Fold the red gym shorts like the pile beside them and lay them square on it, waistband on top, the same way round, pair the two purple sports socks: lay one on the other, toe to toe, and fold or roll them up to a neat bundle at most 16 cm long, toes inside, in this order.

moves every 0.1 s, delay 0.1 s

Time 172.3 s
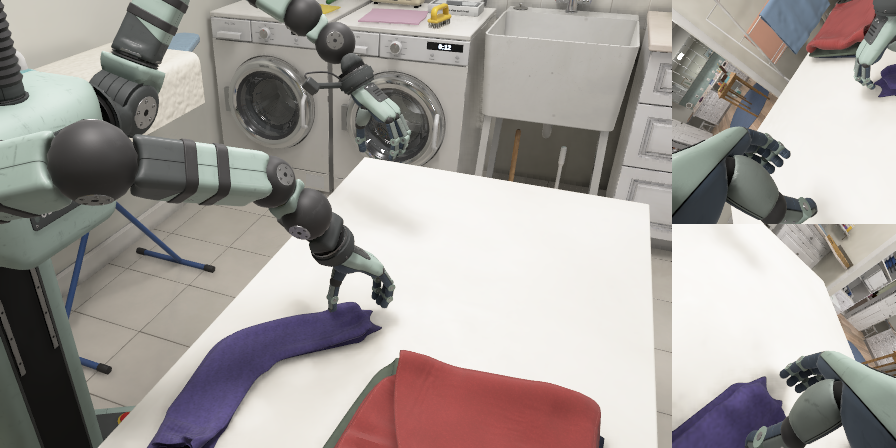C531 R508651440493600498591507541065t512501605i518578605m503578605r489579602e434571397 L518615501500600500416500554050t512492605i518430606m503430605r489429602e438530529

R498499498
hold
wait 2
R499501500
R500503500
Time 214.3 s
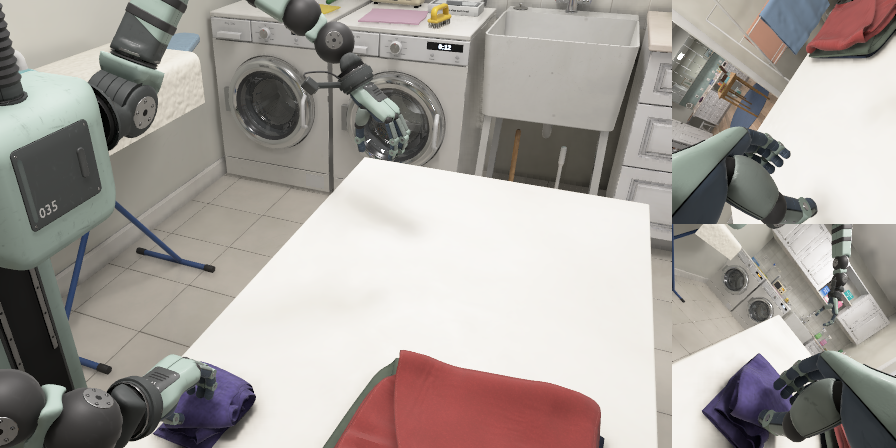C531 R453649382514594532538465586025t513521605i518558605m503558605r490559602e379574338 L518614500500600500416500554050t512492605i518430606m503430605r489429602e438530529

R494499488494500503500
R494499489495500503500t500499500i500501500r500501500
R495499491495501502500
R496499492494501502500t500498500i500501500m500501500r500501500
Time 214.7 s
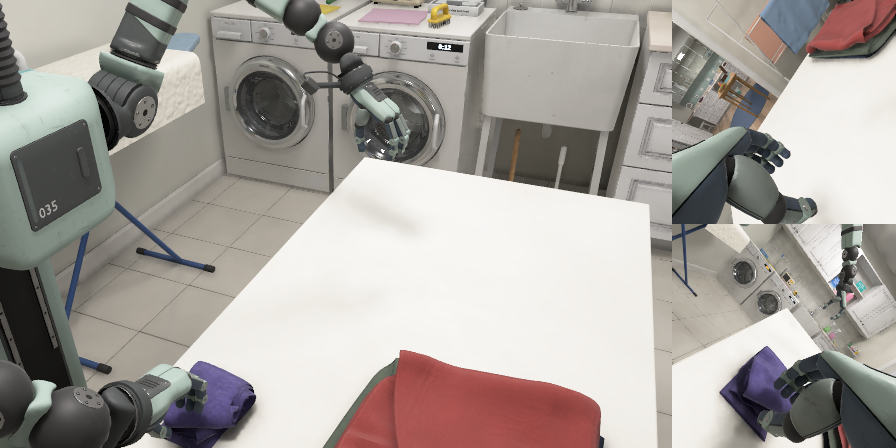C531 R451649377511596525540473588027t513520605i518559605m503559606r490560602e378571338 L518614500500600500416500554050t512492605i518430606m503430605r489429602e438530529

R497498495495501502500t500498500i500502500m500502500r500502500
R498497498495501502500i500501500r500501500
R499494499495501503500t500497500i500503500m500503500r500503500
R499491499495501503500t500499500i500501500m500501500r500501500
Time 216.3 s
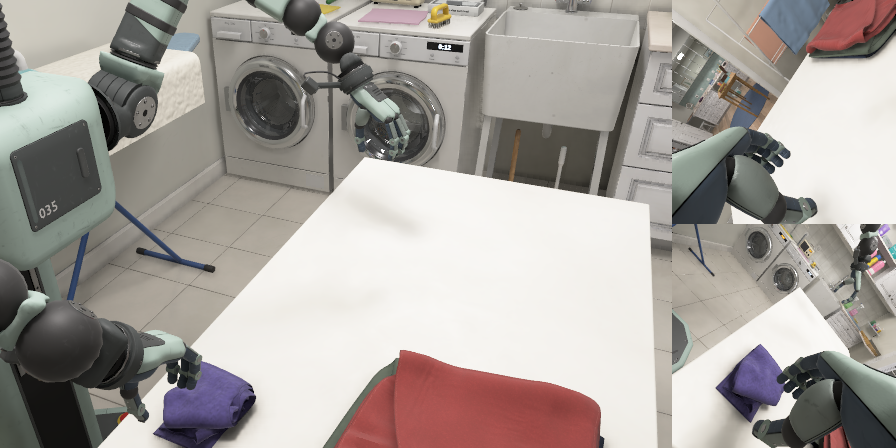C531 R450635374503600505546495589045t512510605i518568605m503568606r489568602e375557344 L518614500500600500416500554050t512492605i518429606m503430605r489429602e438530529

R499490502500501501500t500499500i500501500m500501500r500501500
R500487502t500496500i500504500m500504500r500504500 Lt500503500i500497500m500497500r500497500
R500486502499501500500t500499500i500501500m500501500r500501500 Lt500502500i500498500m500498500r500498500
R500485502499502500500t501496500i500504500m500504500r500504500 Lt500505500i500495500m500495500r500495500
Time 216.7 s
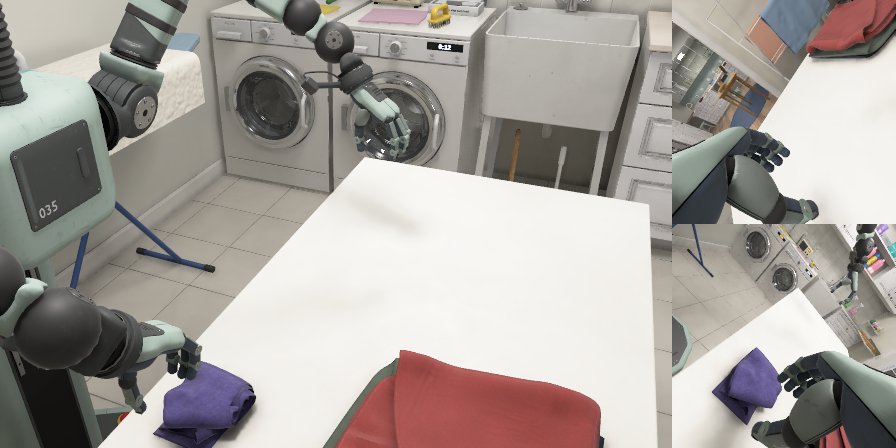C531 R450630375502600504547495588050t512508605i518571605m503571606r489571602e374555345 L518614500500600500416500554056t512495605i518426606m503426605r489426602e438530529

R500483502499502501500t501499500i500501500m500501500r500501500 Lt500502500i500499500m500498500r500498500
R500482502499502501500t500495500i500504500m500505500r500505500 Lt500505500i500496500m500496500r500496500
R500481502t500499500i500501500m500501500r500501500 Lt500502500i500498500r500498500
R499482502499502500500t500496500i500504500m500504500r500504500 Lt500505500i500495500m501495500r500495500
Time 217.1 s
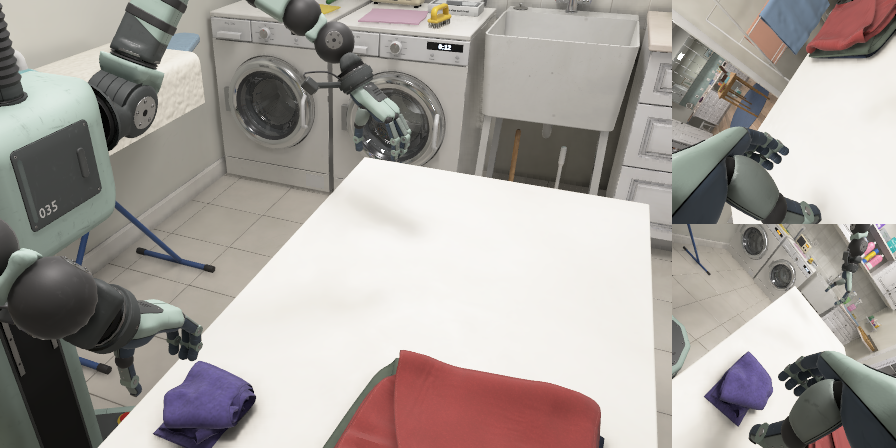C531 R450623376501600503550497587057t513505605i518574605m503574606r489575602e372552346 L518614500500600500416500554064t512499605i518422606m503422605r489422602e438530529

R500481502499502501500t500498500i500502500m500502500r500501500 Lt500502500i500498500m501498500r500498500
R500482502499502501500t500495500i500505500m500505500r500505500 Lt500505500i500495500m500495500r500495500
R500483502t500498500i500501500m500501500r500502500 Lt500502500i500498500m500498500r500498500
R500484502499502500500t500496500i500504500m501504500r500504500 Lt500505500i500495500m500495500r500495500
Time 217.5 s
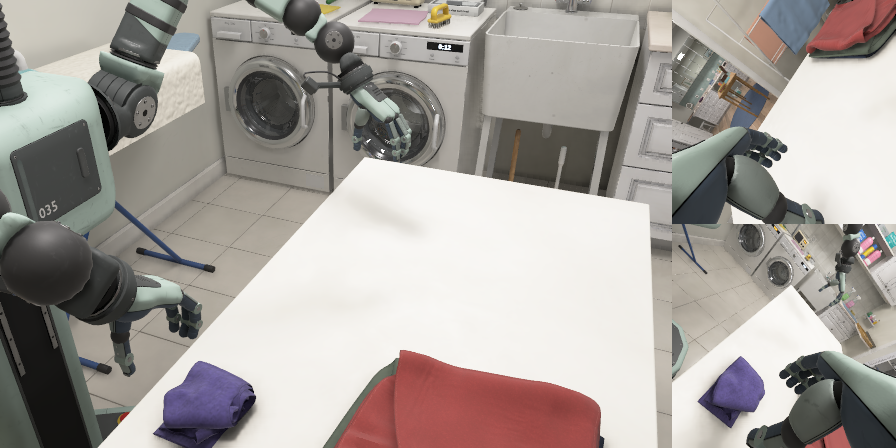C531 R451616376500600502552498585064t513501605i518578605m503578606r489578602e371549348 L518614500500600500416500554073t512503605i518417606m503418605r489417602e438530529

R500485501t500498500i500502500m501502500 Lt500502500i500498500m500498500r500498500
R499486501499501501500t500495500i500505500m500505500r500505500 Lt500505499i500496499m500495500r500495500
R499488501499501501500t500493500i500507500m500508500r500507500 Lt500505499i500496499m500495500r500495500
Rt500491499m500510500r500509500
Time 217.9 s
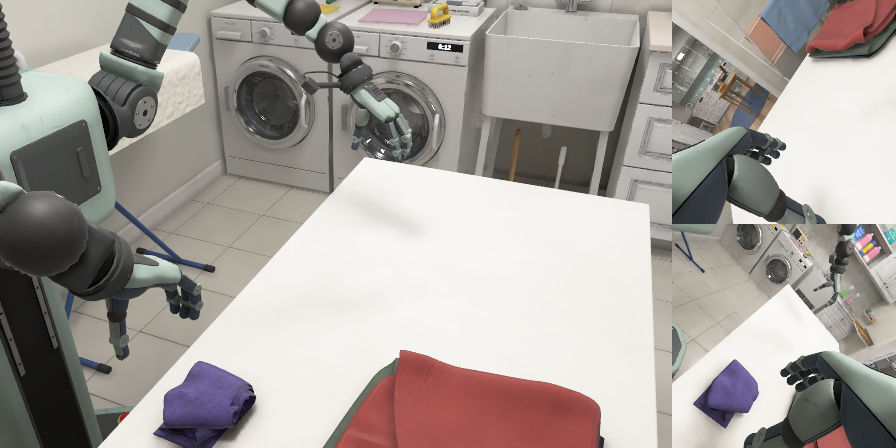C531 R451610377500600501553500585072t512497605i518582605m503581606r489582602e370547350 L518614500500600500416500554081t512507604i518414605m503414606r489413602e438530529

R499498501i500506499
hold
hold
hold
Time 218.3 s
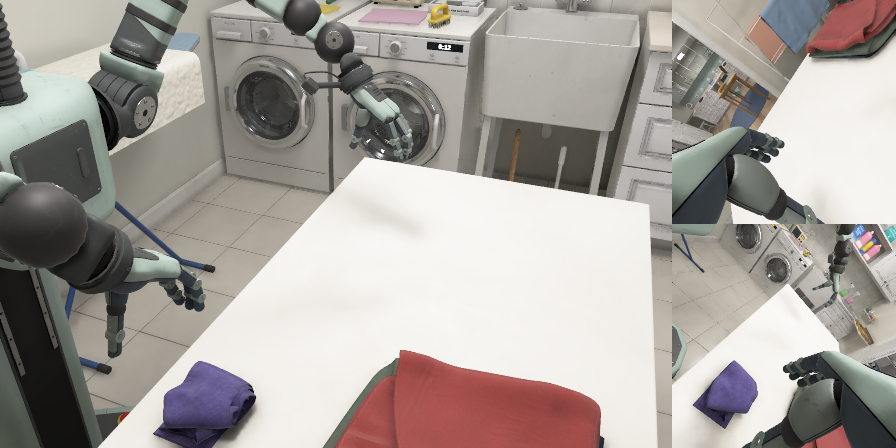C531 R451610377499600500554500584081t512490603i518588604m504590606r489590602e370546350 L518614500500600500416500554081t512511603i518411604m503411606r489410602e438530529

hold
hold
hold
hold
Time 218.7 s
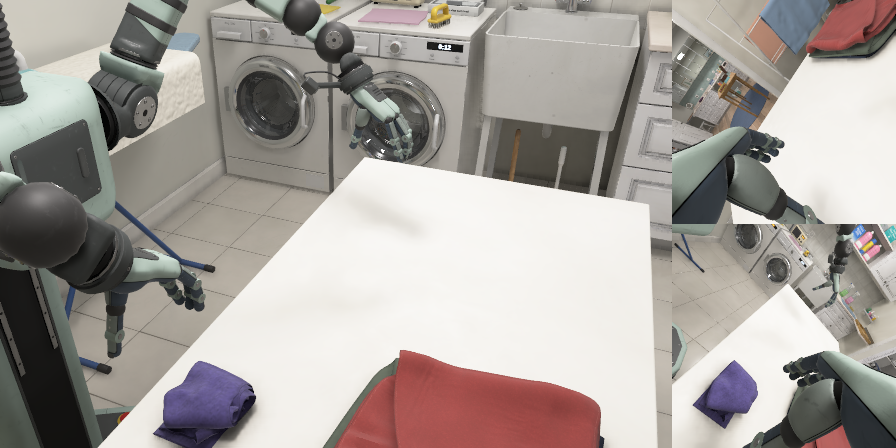C531 R451610377499600500554500584081t512490603i518589604m504590606r489590602e370546350 L518614500500600500416500554081t512511603i518411604m503411606r489410602e438530529

hold
hold
hold
hold
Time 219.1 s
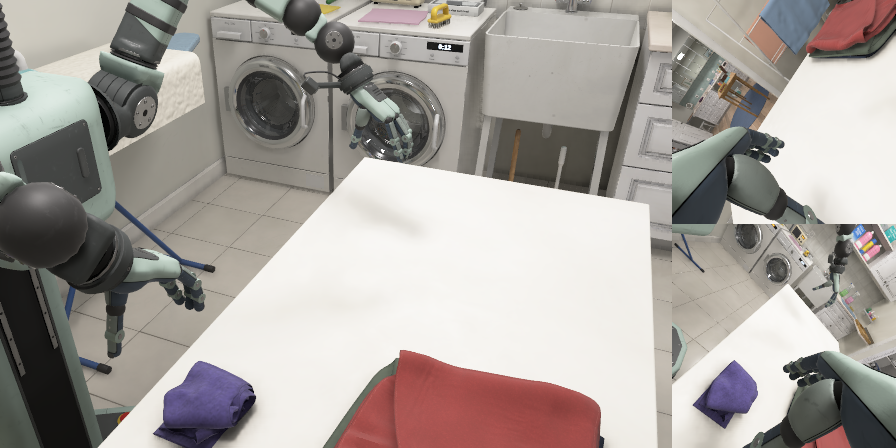C531 R451610377499600500554500584081t512490603i518589604m504590606r489590602e370546350 L518614500500600500416500554081t512511603i518411604m503411606r489410602e438530529

done
